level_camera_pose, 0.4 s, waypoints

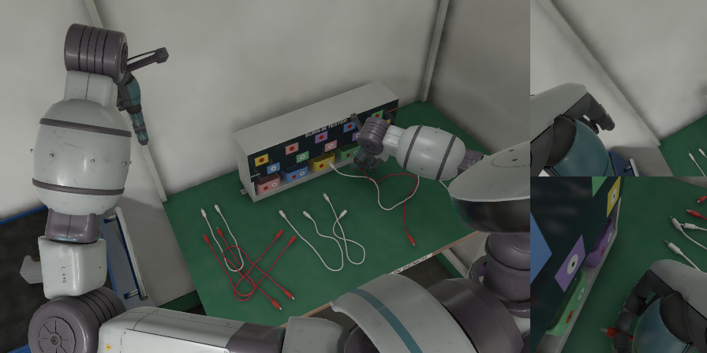R 240 1150 1093, -47 88 10, 83 41 38, 0, tips 24 45 133, 28 69 136, 9 56 78. L -327 584 743, 0 100 0, 43 0 -90, 84, tips 22 14 152, 22 -126 154, 8 -55 93. Base. Camera 1190, -6 73 68, 100 8 0
R560787523453588510583541538000t500500500i500500500m500500500 L418646436500600500543500410084t500500500i500500500m500500500 B500500500

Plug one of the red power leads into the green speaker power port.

R556787529452586517585541533000t501508496i501492495 L418646436500600500544500410084i500496498m500501500
